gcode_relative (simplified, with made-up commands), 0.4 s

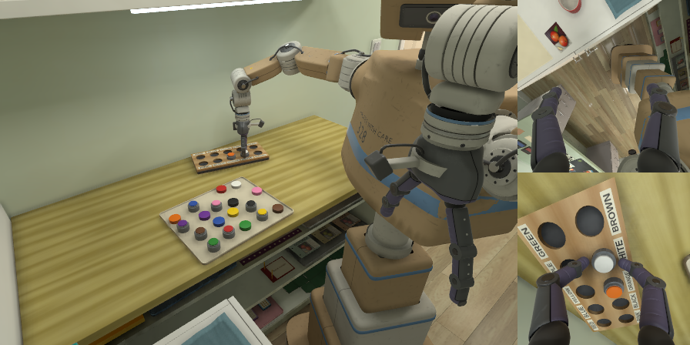R 337 -589 40, 0 0 -100, 19 98 0, 44, tips 0 -30 146, 0 30 147. L 225 341 370, 0 0 -100, 0 -100 0, 126, tips 0 75 146, 0 -74 147. Base. Camera 465 595 661, -13 -84 -52, -98 17 -3

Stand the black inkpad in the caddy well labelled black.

T1 G91 G1 X1.1 Y12.3 Z32.2 A0.0 B0.0 C0.0 S47.3
